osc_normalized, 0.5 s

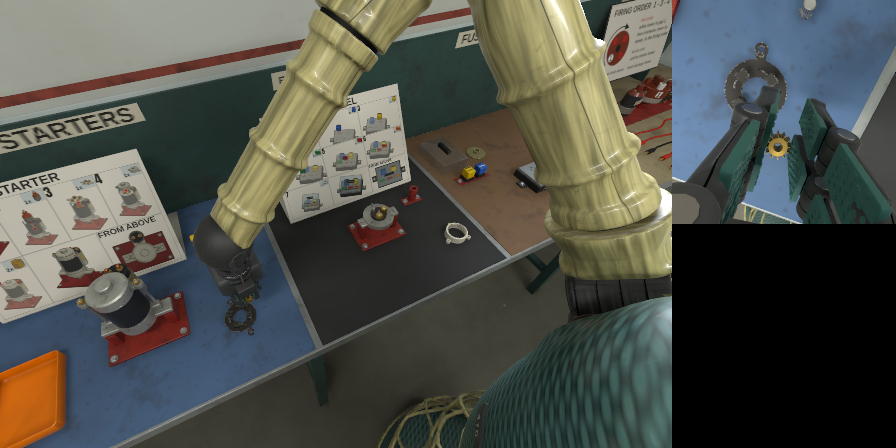R 670 -67 117, 18 -10 -98, -53 -85 -1, 19. Camera 354 150 730, 27 -58 -77, -91 -42 -1

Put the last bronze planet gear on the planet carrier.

[-0.279, -0.675, 0.052, -0.002, 0.007, 0.151, 1.00]
